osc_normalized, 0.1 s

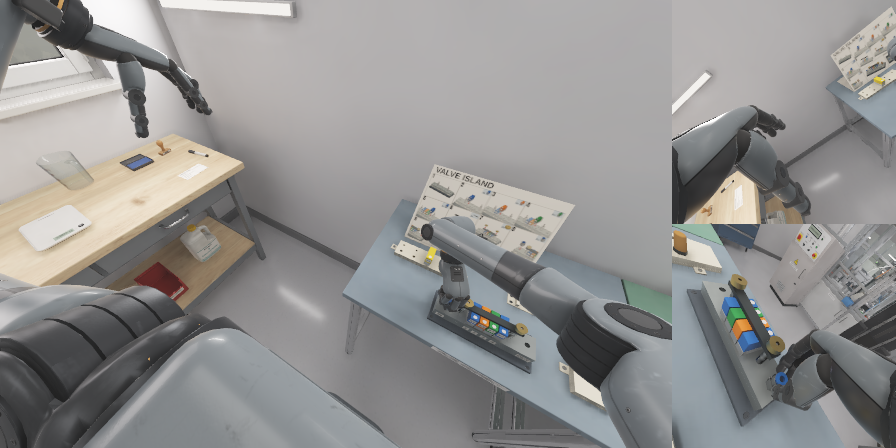R 542 -99 75, 1 1 -100, -87 -50 -1, 16, tips 17 30 124, 25 64 125, 6 62 125, -13 41 67. L 329 509 553, 0 0 -100, -100 0 0, 96, tips 17 13 122, 29 -106 123, 6 -107 125, -18 -107 121. Base. Camera 118 40 721, 58 35 -73, 51 -86 0

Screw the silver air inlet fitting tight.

[-0.003, -0.003, -0.001, 0.002, 0.001, -0.307, 1.00, 0.007, 0.065, -0.024, -0.003, -0.033, -0.012, 0.000, -0.032, -0.013, 0.000, 0.000, -0.010, 0.000, 0.000, 0.000, 0.000, 0.000, 0.000, -1.00, 0.000, 0.000, 0.000, 0.000, 0.000, 0.000, 0.000, 0.000, 0.000, 0.000, 0.000, 0.000, 0.000, 0.000, 0.000]
